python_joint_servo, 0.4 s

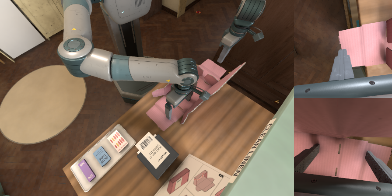R joints 93 20 -99 79 91 -80 46, 711 -87 16, 7 1 -100, 21 -98 0, 126. L joints 96 45 -98 102 -87 84 -112, 613 253 46, 2 -2 -100, 19 -98 3, 0. Torso joints 635. Base. Camera 870 -313 633, -41 18 -89, 51 86 -6
right.servo_j([1.620, 0.354, -1.725, 1.373, 1.585, -1.391, 0.809])
right.gripper.move(0.126)
left.servo_j([1.682, 0.789, -1.714, 1.788, -1.516, 1.460, -1.959])
left.gripper.move(0.000)
torso.move(0.635)
base.move(0.000, 0.000, 0.000)

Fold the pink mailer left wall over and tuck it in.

right.servo_j([1.611, 0.348, -1.736, 1.371, 1.575, -1.388, 0.809])
left.servo_j([1.666, 0.815, -1.729, 1.778, -1.526, 1.468, -1.996])
